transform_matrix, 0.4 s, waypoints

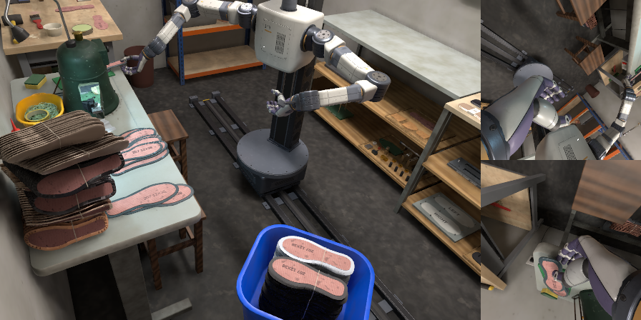R 549 -662 779, 69 -72 -6, -3 5 -100, 21, tips 15 29 124, 21 65 126, 4 65 126, -13 67 122, -28 67 109. L 438 230 921, -38 -92 4, -12 9 99, 39, tips 15 -20 124, 21 -74 125, 4 -74 125, -12 -75 121, -28 -77 109. Base. Camera 1544 964 1706, -60 -47 -65, -66 75 6
right matrix: -0.723 -0.034 0.690 0.549 -0.691 0.054 -0.721 -0.662 -0.013 -0.998 -0.063 0.779; gripper: 0.021; thumb: 0.015 0.029 0.124; index: 0.021 0.065 0.126; middle: 0.004 0.065 0.126; ring: -0.013 0.067 0.122; little: -0.028 0.067 0.109
left matrix: 0.917 -0.119 -0.380 0.438 -0.371 0.089 -0.924 0.230 0.144 0.989 0.038 0.921; gripper: 0.039; thumb: 0.015 -0.020 0.124; index: 0.021 -0.074 0.125; middle: 0.004 -0.074 0.125; ring: -0.012 -0.075 0.121; little: -0.028 -0.077 0.109
base: 0.000 0.000 0.000

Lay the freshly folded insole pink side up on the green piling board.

right matrix: -0.595 -0.230 0.770 0.523 -0.802 0.111 -0.586 -0.637 0.049 -0.967 -0.250 0.784; thumb: 0.015 0.028 0.124; index: 0.021 0.065 0.125; ring: -0.013 0.066 0.122; little: -0.028 0.068 0.109
left gripper: 0.040; index: 0.021 -0.075 0.126; little: -0.027 -0.076 0.109
